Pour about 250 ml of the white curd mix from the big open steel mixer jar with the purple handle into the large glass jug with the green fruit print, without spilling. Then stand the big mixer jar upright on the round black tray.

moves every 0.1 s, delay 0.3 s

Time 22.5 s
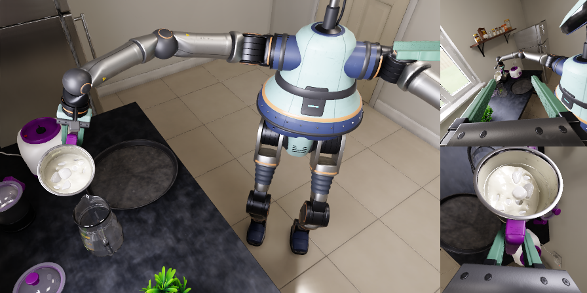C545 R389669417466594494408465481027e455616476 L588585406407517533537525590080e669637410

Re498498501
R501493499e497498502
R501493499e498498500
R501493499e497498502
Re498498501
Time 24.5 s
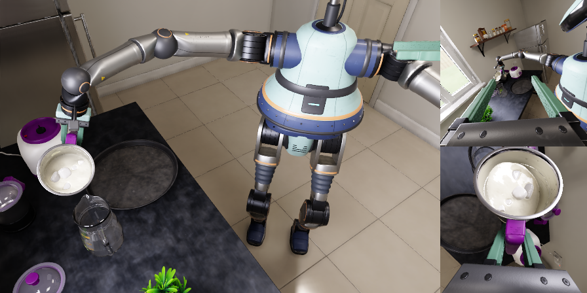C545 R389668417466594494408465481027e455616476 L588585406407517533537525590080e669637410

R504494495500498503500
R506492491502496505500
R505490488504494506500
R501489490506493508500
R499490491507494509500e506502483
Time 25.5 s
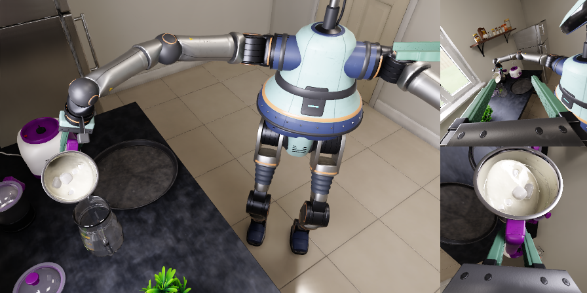C545 R390666411453588504417458464027e459616468 L588585406407517533537525590080e668638410

R505491495504500506500e501497491
R504492497503500505500e500498493
R503493498502500505500e499500496
Re499502498 Le498502499
hold
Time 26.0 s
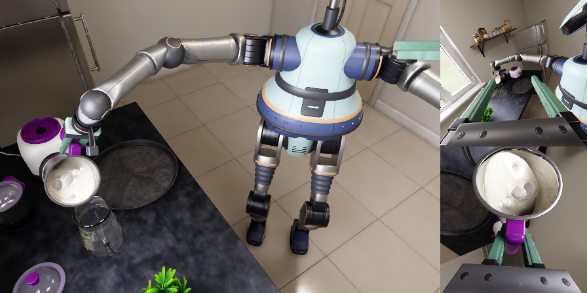C545 R392663409442580515423452458027e462616462 L588585406407517533537525590080e670637410

R501495500499500502500
hold
hold
hold
hold
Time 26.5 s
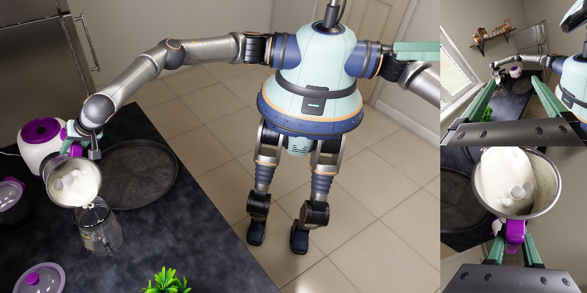C545 R393663408439578517425451457027e462617462 L588585406407517533537525590080e669637410

hold
hold
hold
hold
hold
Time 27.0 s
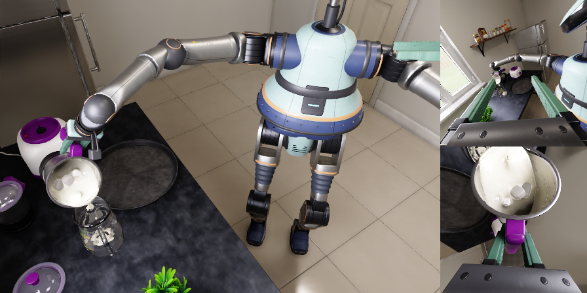C545 R393663408439578517425450457027e462616462 L588585406407517533537525590080e669637410

hold
hold
hold
hold
hold
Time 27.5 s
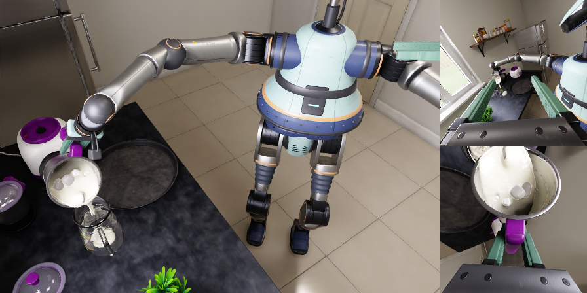C545 R393663408439578517425450457027e462616462 L588585406407517533537525590080e669637410

hold
hold
hold
hold
R502495499500500502500
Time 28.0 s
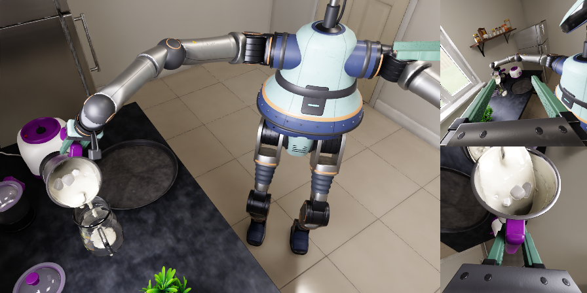C545 R393663408439578517425450457027e462616462 L588585406407517533537525590080e669637410

hold
hold
hold
R501495500499500502500
hold
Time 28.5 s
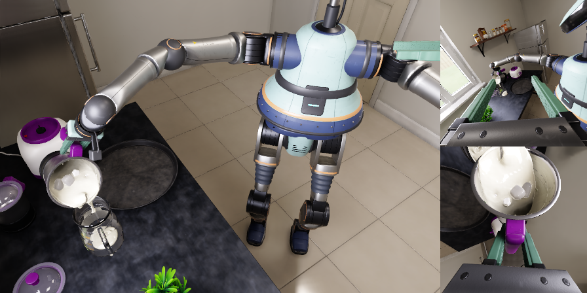C545 R393663408439577518425450456027e462617461 L588585406407517533537525590080e669637410

R502495499
hold
hold
hold
hold
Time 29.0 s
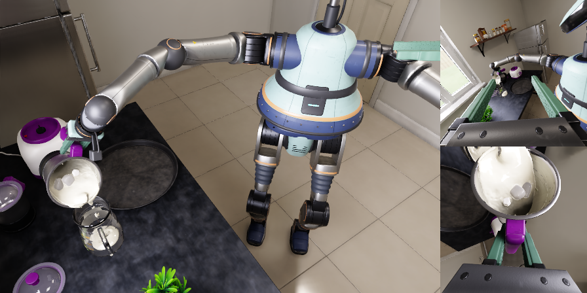C545 R393663408438577518425450456027e462616461 L588585406407517533537525590080e669637410

hold
hold
hold
hold
hold
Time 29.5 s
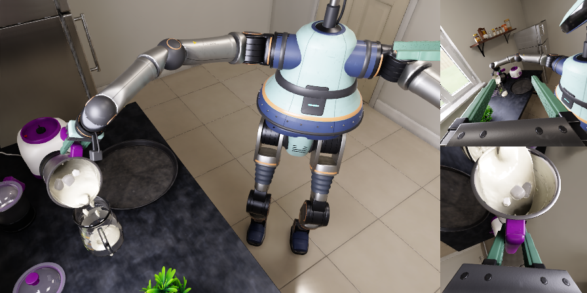C545 R393663408438577518425450456027e462616461 L588585406407517533537525590080e669637410

hold
hold
hold
hold
hold
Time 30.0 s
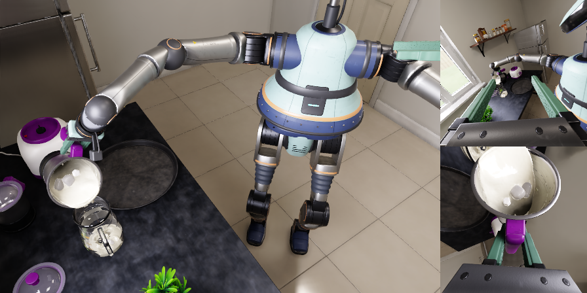C545 R393663408438577518425450456027e462616461 L588585406407517533537525590080e669637410

hold
hold
hold
hold
hold
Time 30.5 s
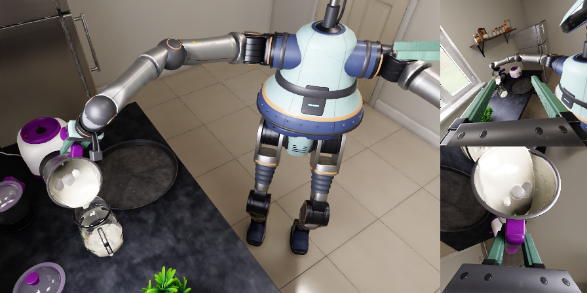C545 R393662408438577518425450456027e462616461 L588585406407517533537525590080e669637410

hold
R501495499500500502500
R502494498501500503500
hold
R503494498500500503500
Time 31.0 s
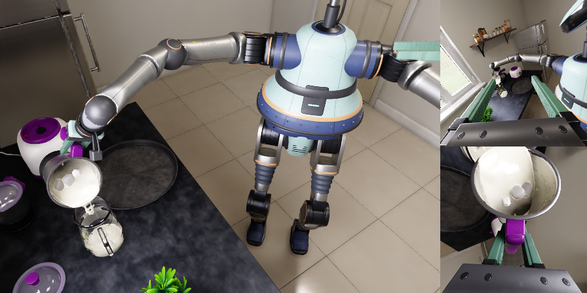C545 R393662408438577518425450456027e462616461 L588585406407517533537525590080e669637410

R502494499501500503500
R502494498
R502495499500500502500
hold
hold
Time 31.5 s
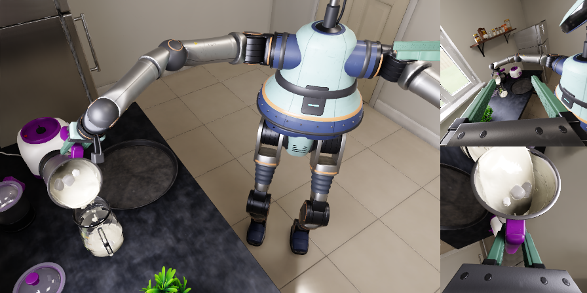C545 R393662407436574520427449455027e464617460 L588585406407517533537525590080e669637410

hold
hold
hold
hold
hold
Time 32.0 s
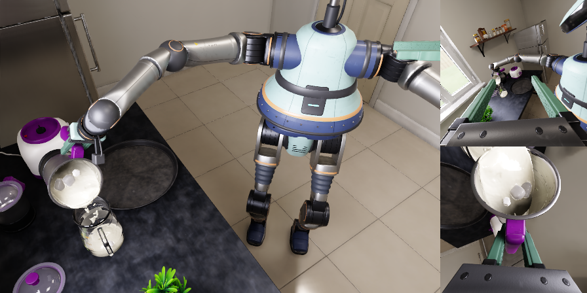C545 R394662407436574521427449454027e464617459 L588585406407517533537525590080e669637410

hold
hold
hold
hold
hold
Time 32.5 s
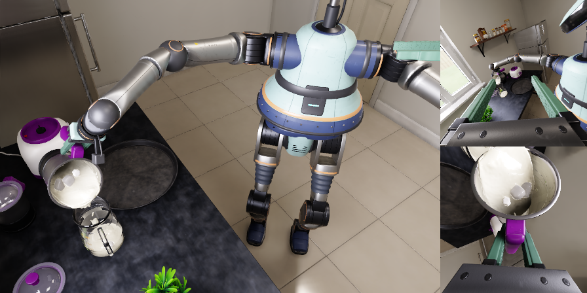C545 R394662407436574521427449454027e464617459 L588585406407517533537525590080e669637410

hold
hold
hold
hold
hold
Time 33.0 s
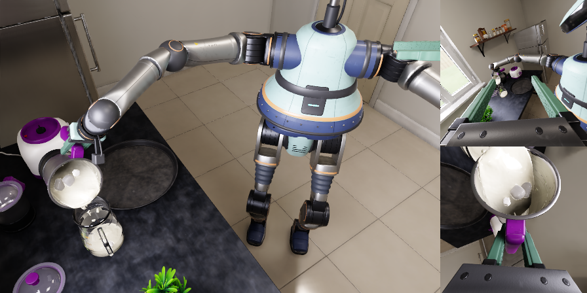C545 R394662407436574521427449454027e464617459 L588585406407517533537525590080e669637410

hold
hold
hold
hold
R502495499500500502500
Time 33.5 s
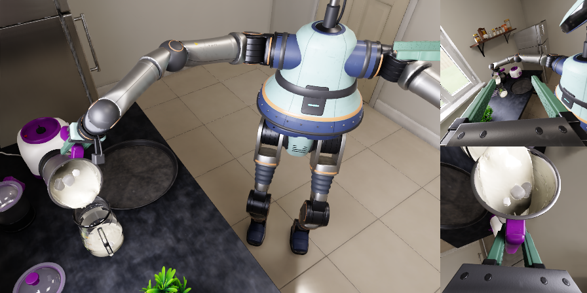C545 R394662407436574521427449454027e464617459 L588585406407517533537525590080e669637410

R502495498500500503500
R502495498501500503500
R502495498501500503500
R503494499501500503500
R503494499500500503500
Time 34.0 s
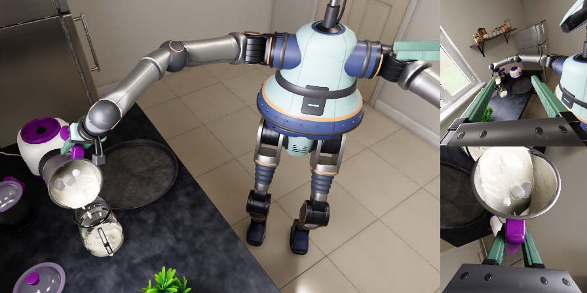C545 R394661407435573521428449454027e464617459 L588585406407517533537525590080e669637410

hold
R501495499500500502500
hold
hold
hold
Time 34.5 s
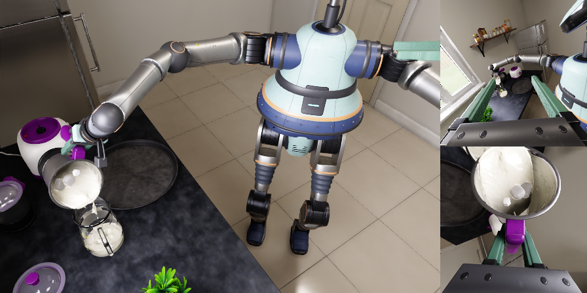C545 R395661406433571523429448453027e465617457 L588585406407517533537525590080e669637410

hold
R501497500
hold
hold
hold
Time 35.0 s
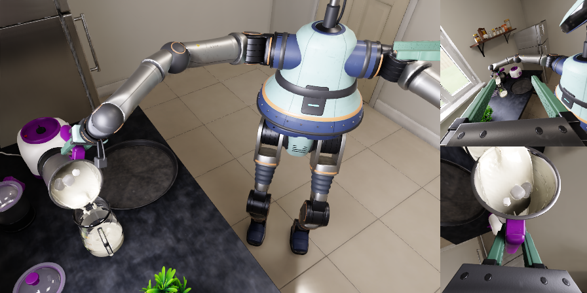C545 R395661406433570524429448452027e465617457 L588585406407517533537525590080e669637410

hold
hold
hold
hold
hold
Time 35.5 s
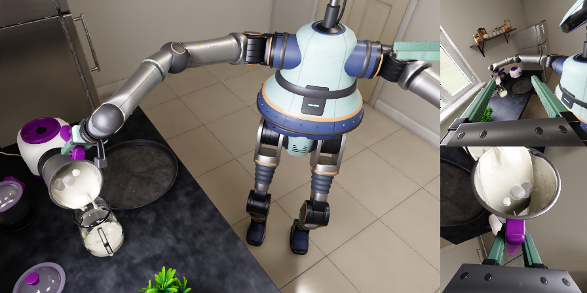C545 R394661406433570524429448452027e465617457 L588585406407517533537525590080e669637410

hold
hold
hold
hold
hold
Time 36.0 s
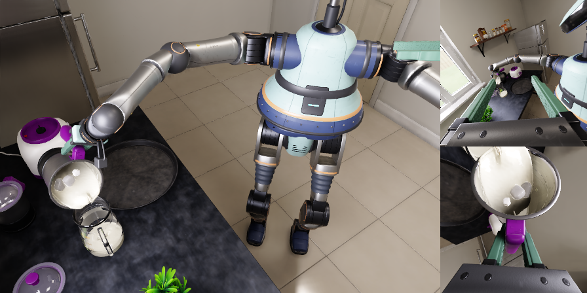C545 R394661406433570524429448452027e465617457 L588585406407517533537525590080e669637410

hold
hold
hold
hold
hold
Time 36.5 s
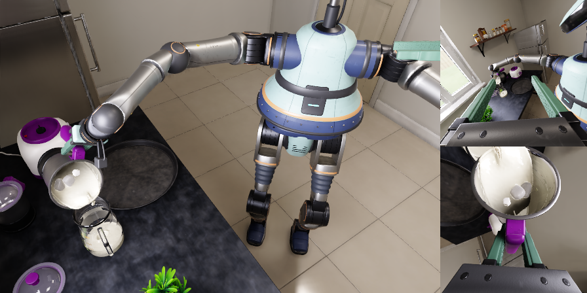C545 R394661406433570524429448452027e465617457 L588585406407517533537525590080e669637410

hold
hold
hold
hold
hold
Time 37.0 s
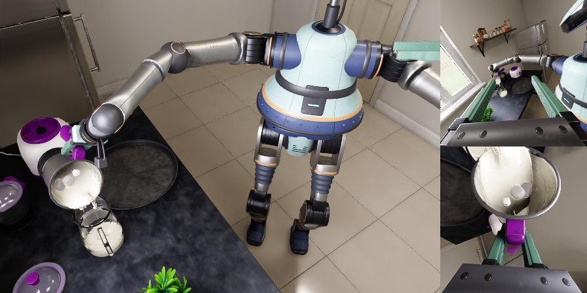C545 R394661406433570524429448452027e465617457 L588585406407517533537525590080e669637410

R502495499
hold
R502495499500500502500
hold
hold
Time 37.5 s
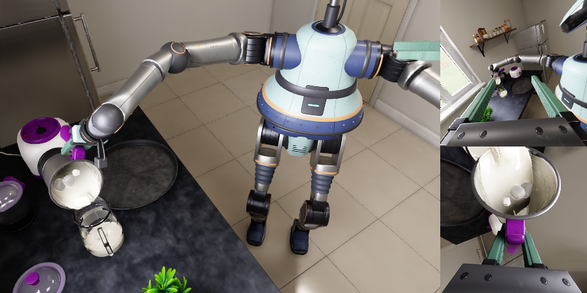C545 R395661406433570524429448452027e465617457 L588585406407517533537525590080e669637410

R501496499499500502500
R501495499
R501495499500500502500
R502495500
R502496500500500502500
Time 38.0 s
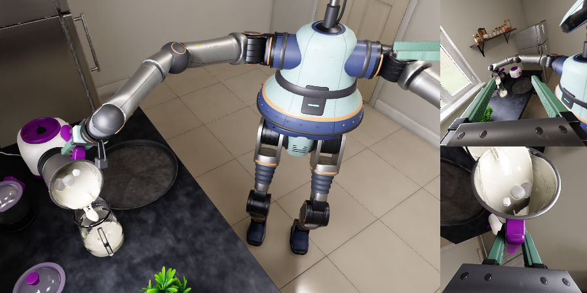C545 R395661406432569524430448452027e465617457 L588585406407517533537525590080e669637410

hold
R501495499500500502500
hold
hold
R501496500500500502500
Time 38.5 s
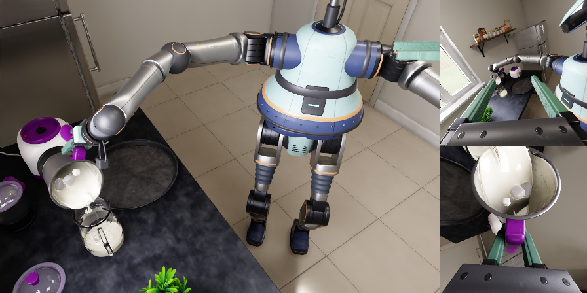C545 R395660406432569525430448451027e466617457 L588585406407517533537525590080e669637410

R501496500499500502500
R500496501497500500500
R498497503494500497500
R495497506492500494500
R494498507490500492500
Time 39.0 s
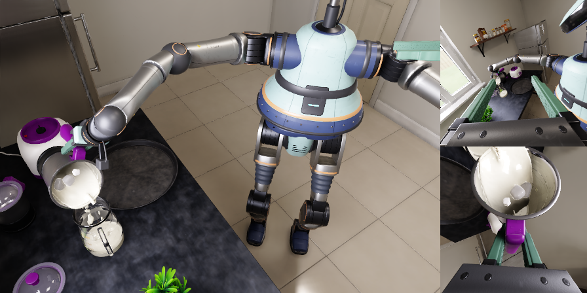C545 R395660406431568525430447451027e465617457 L588585406407517533537525590080e669637410

R493500507489500491500
R494500507488500490500
R495500506488500491500
R496500505489500492500
R497500503491500493500
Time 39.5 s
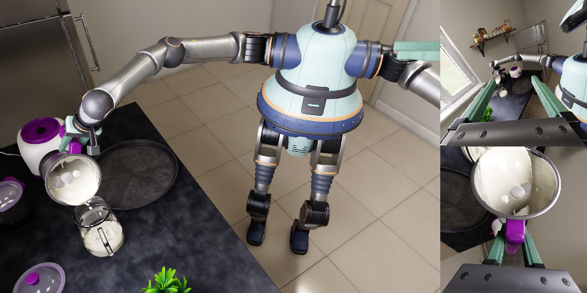C545 R392661409444582512422452459027e460616465 L588585406407517533537525590080e669637410

R498499502492501494500
R499499501493500496500
R500498501495500497500
hold
R501496499498500500500
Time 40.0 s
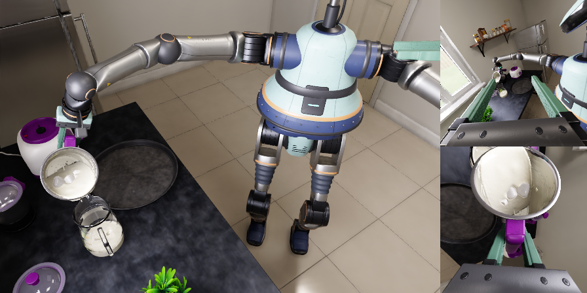C545 R389663412457590499415459467027e457617470 L588585406407517533537525590080e669637410

hold
R501496500498500500500
hold
hold
hold
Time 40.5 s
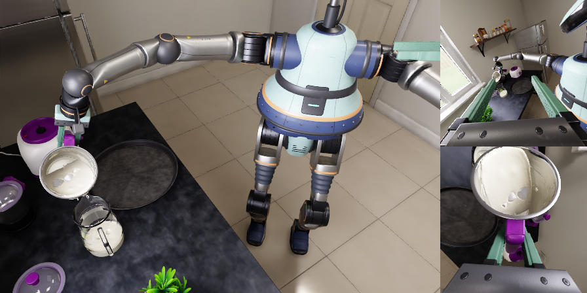C545 R389664412459591496414461468027e457617471 L588585406407517533537525590080e669637410

hold
hold
hold
hold
hold
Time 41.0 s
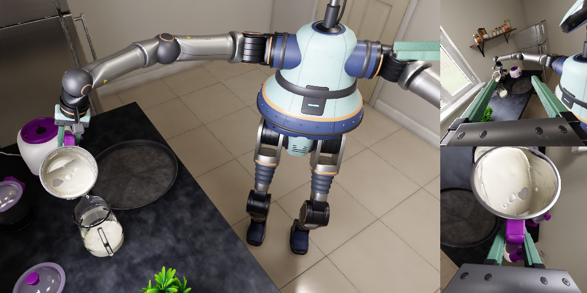C545 R389664412460591496414461468027e457617471 L588585406407517533537525590080e669637410

hold
hold
hold
hold
hold
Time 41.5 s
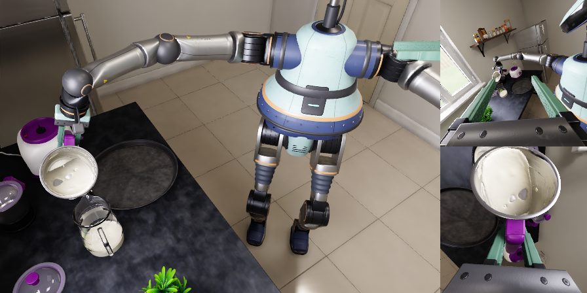C545 R389664412460591496414461468027e457617471 L588585406407517533537525590080e669637410

hold
hold
hold
hold
hold
